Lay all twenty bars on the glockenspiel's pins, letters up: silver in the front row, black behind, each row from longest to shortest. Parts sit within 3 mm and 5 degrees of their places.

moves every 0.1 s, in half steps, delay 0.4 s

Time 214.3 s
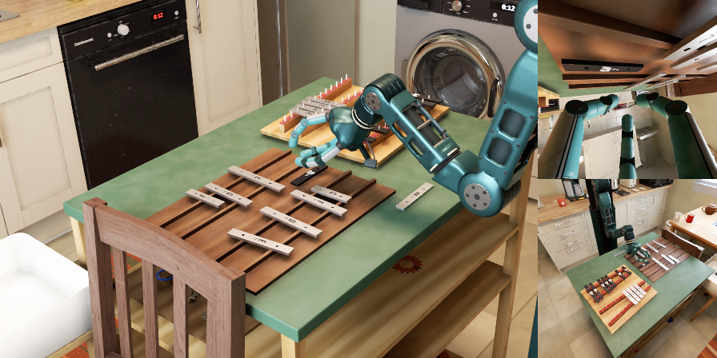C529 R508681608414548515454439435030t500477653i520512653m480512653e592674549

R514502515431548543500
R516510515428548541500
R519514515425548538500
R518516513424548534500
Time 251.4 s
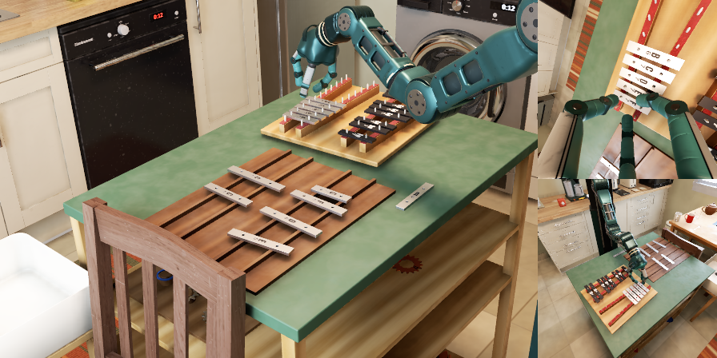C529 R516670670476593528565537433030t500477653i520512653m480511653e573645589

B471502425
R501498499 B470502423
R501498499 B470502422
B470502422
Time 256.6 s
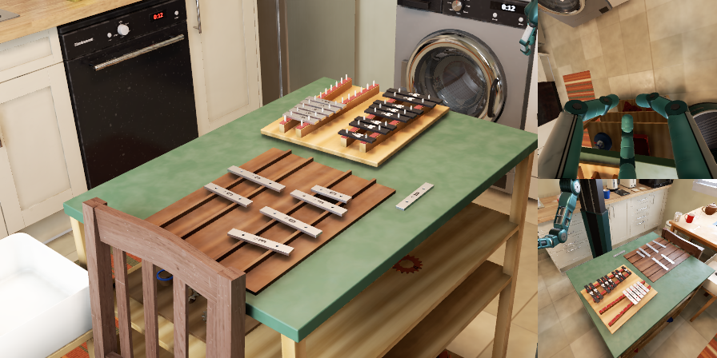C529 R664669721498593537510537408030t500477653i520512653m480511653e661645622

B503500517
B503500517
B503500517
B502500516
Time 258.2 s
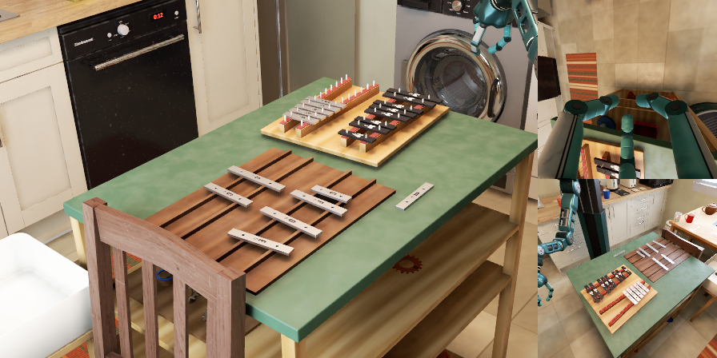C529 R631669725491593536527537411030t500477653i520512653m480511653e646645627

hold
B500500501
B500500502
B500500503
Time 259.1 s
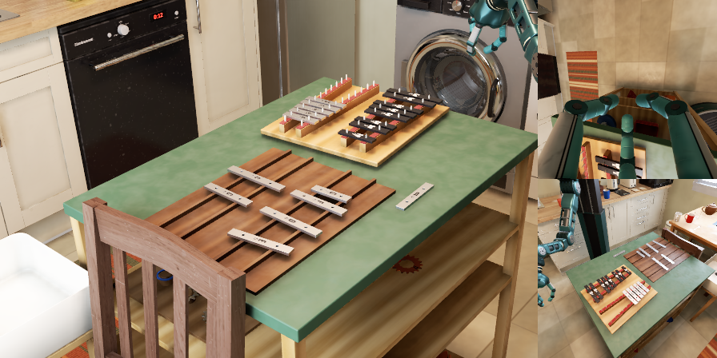C529 R628669725491593536528537411030t500477653i520512653m480511653e645645627

B501500506
B501500507
B501500507
B501500507
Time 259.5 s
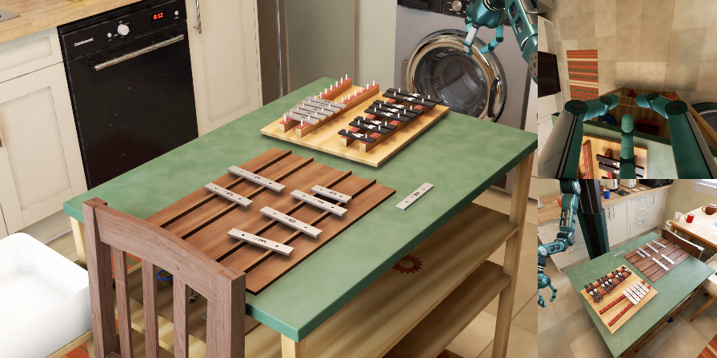C529 R626669725490593536529537412030t500477653i520512653m480511653e644645627

B501500507
B501500508
B502500508
B502500508
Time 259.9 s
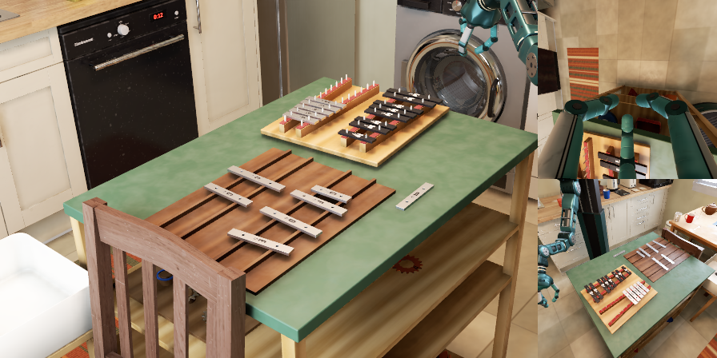C529 R623669725489593535531537412030t500477653i520512653m480511653e642645628

B501500508
B501500509
B502500509
B502500509
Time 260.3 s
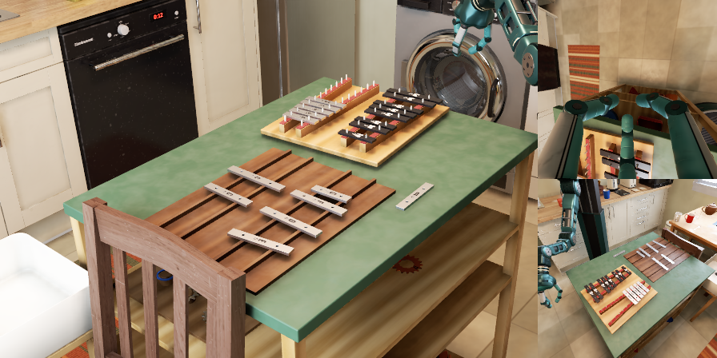C529 R619669725489593535533537413030t500477653i520512653m480511653e640645628

B501500509
B501500509
B502500509
B502500509
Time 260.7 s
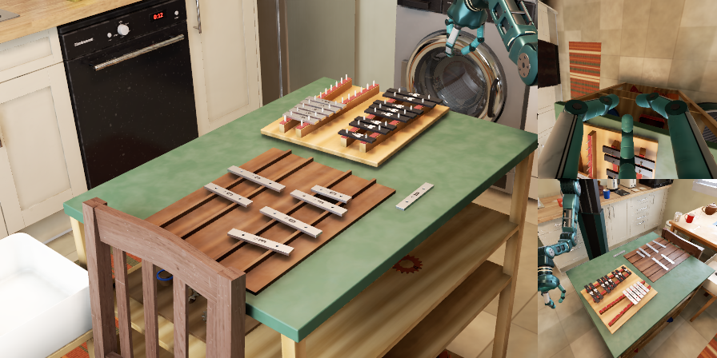C529 R614669725488593535535537414030t500477653i520512653m480511653e638645629

B501500509
B501500509
B502500508
B502500508
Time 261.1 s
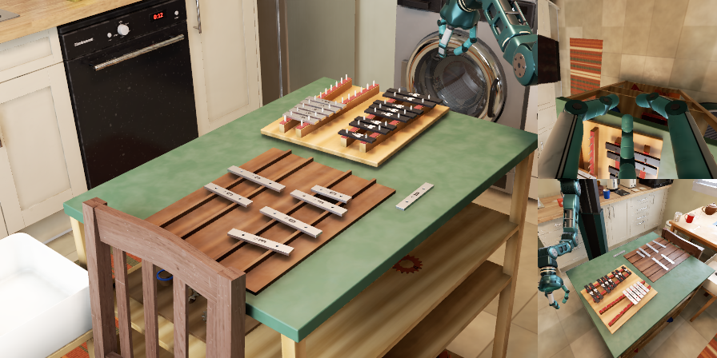C529 R609669724487593535538537415030t500477653i520512653m480511653e636645629

B501500508
B501500508
B501500507
B501500507
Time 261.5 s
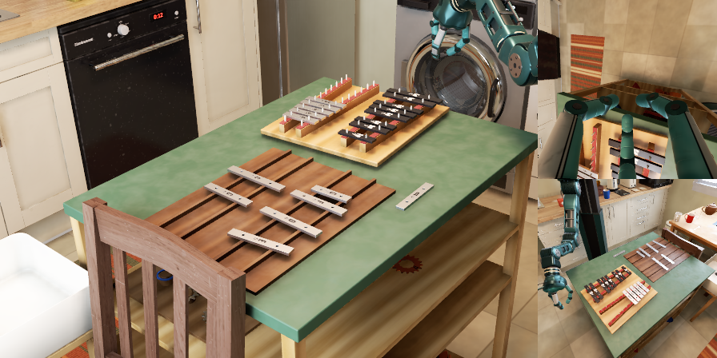C529 R604669724486593534540537416030t500477653i520512653m480511653e633645629

B501500507
B501500506
B501500505
B501500505
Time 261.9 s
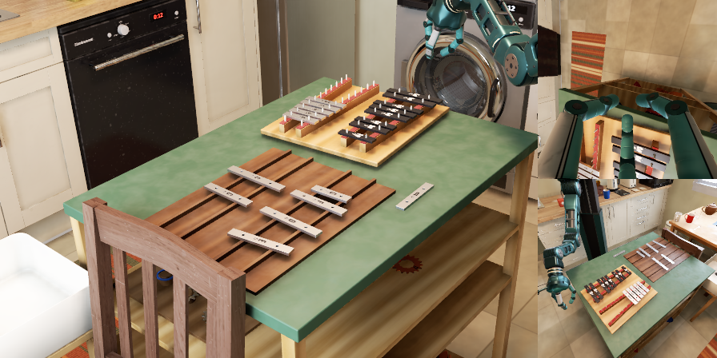C529 R600669723485593534542537417030t500477653i520512653m480511653e631645629

B501500505
B501500504
B501500504
hold
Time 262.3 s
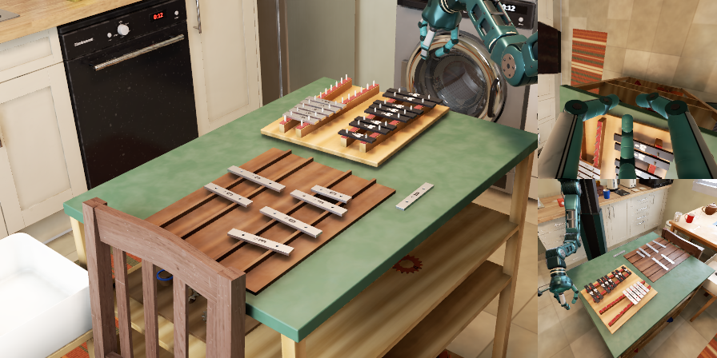C529 R597669723484593534543537418030t500477653i520512653m480511653e630645629

B500500502
B500500502
hold
hold
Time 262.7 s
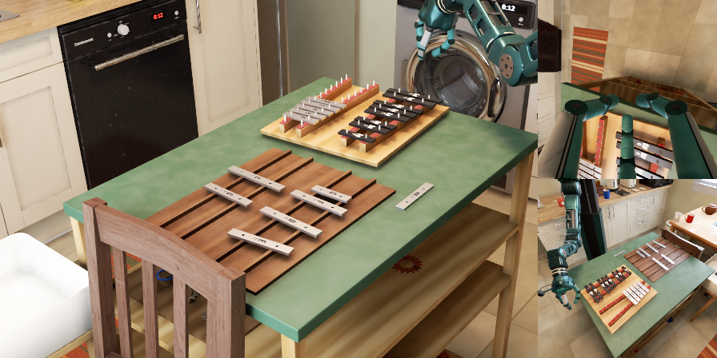C529 R594669723484593533544537418030t500477653i520512653m480511653e629645629

B500500501
B501500502
B501500505
B501500508
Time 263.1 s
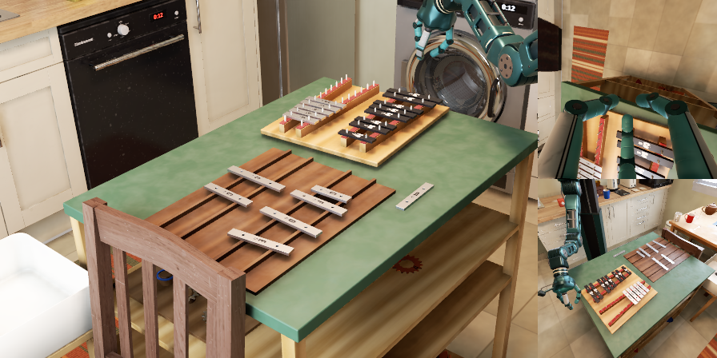C529 R593669722484593533545537419030t500477653i520512653m480511653e628645629

B501500510
B502500511
B503500513
B503500515
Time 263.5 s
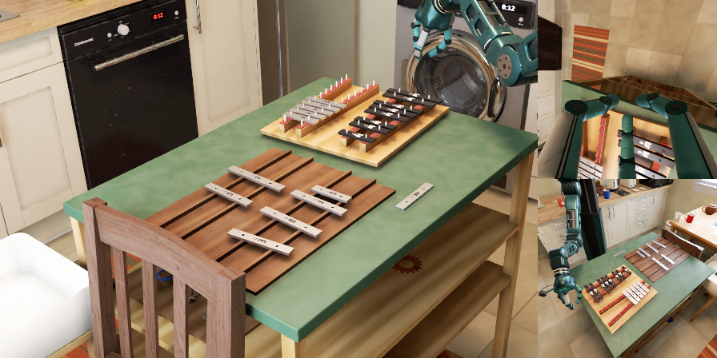C529 R592669722483593533546537419030t500477653i520512653m480511653e627645629

B503500516
B503500517
B503500517
B502500517
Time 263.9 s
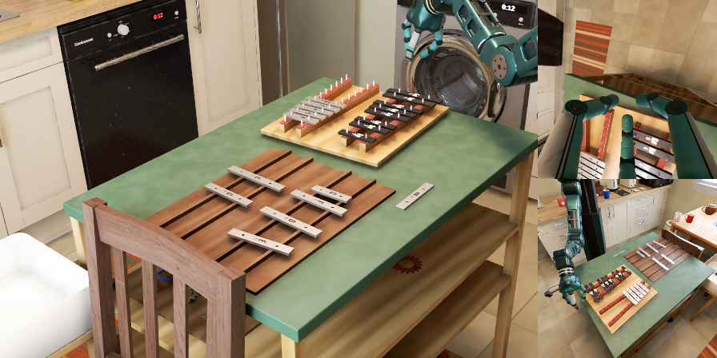C529 R585669721482593532548537421030t500477653i520512653m480511653e625645630

B502500516
B503500516
B503500515
B502500514
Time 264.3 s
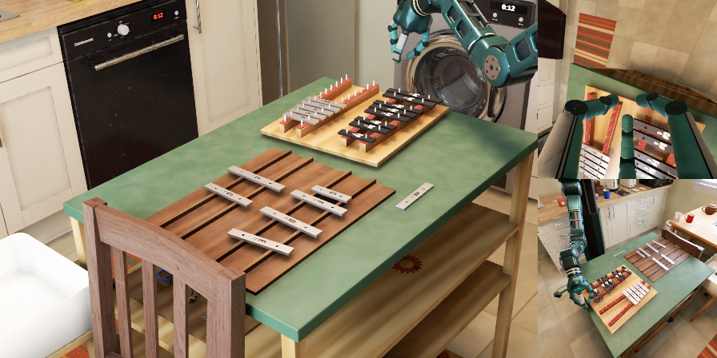C529 R577669719481593532552537423030t500477653i520512653m480511653e620645629

B502500513
B502500511
B502500509
B501500506
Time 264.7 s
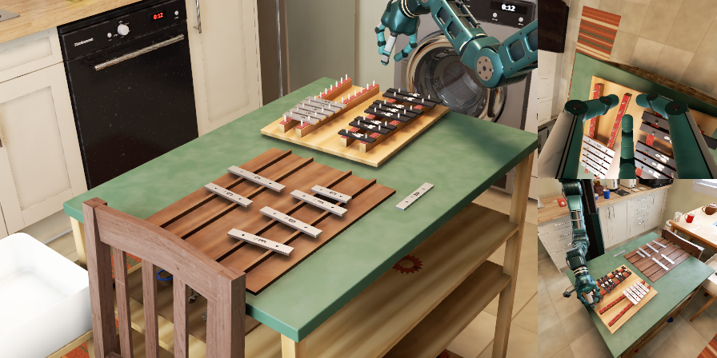C529 R568669716479593531556537426030t500477653i520512653m480511653e616645629

B501500504
hold
B500500503
B501500506
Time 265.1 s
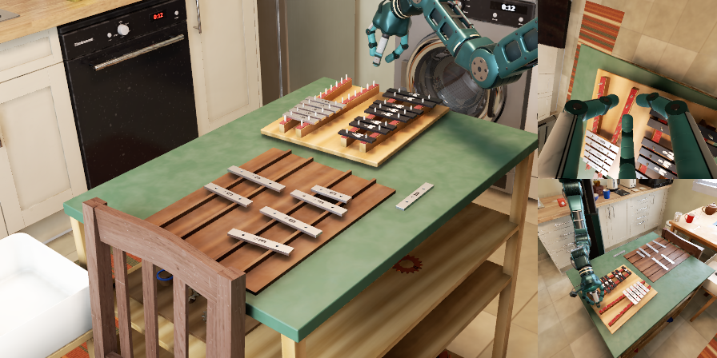C529 R563669714478593530558537428030t500477653i520512653m480511653e613645629

B502500510
B502500513
B502500514
B503500515
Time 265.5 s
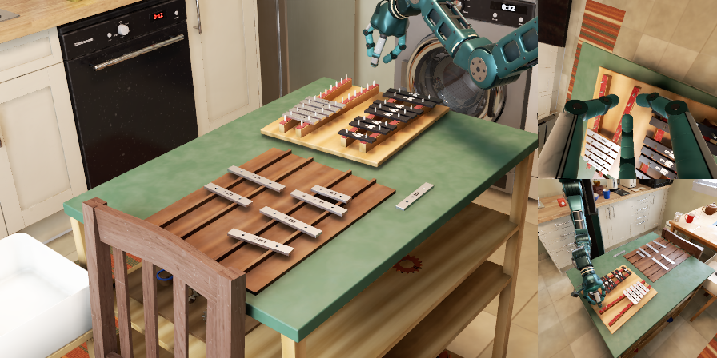C529 R561669713478593530559537428030t500477653i520512653m480511653e612645629

B502500513
B502500510
B501500506
hold
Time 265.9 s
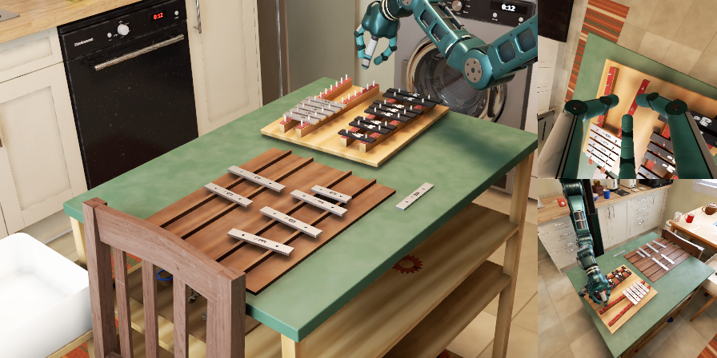C529 R555669711477593529562537430030t500477653i520512653m480511653e609645628

hold
hold
hold
hold
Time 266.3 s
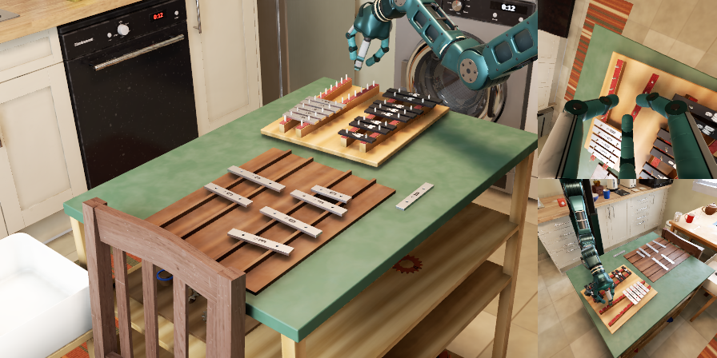C529 R550669709476593528564537432030t500477653i520512653m480511653e607645628

hold
hold
hold
hold
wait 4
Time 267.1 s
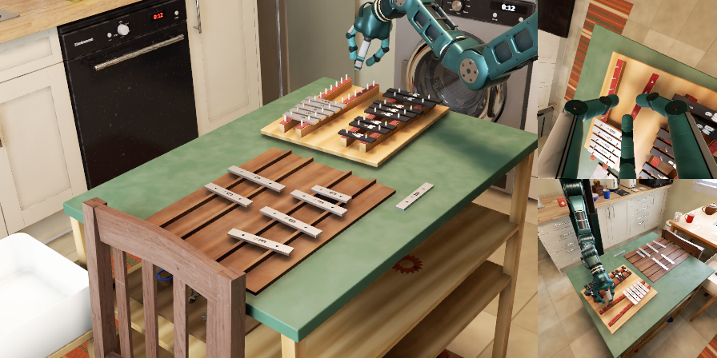C529 R550669709476593528563537432030t500477653i520512653m480511653e607645627

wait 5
R489500485504492498500
R478502467508482494500
R465504447518468486500
R455502430527456479500
R451504420538446470500
R451506420549440461500
R458508430554438455500
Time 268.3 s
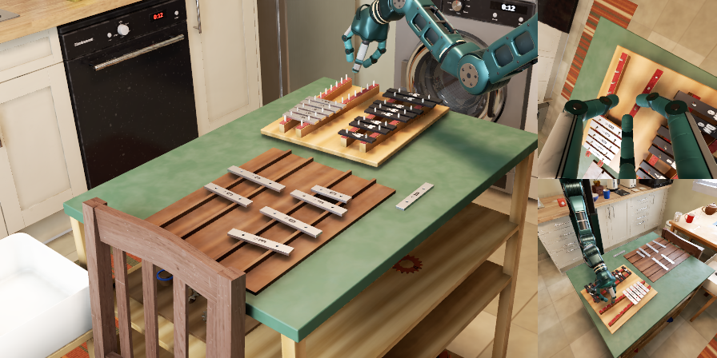C529 R547669704476592530571538440030t500477653i520512653m480511653e606647625

R467508441556440450500
R474508455558442447500
R477504463560444446500
R477500466561444447500
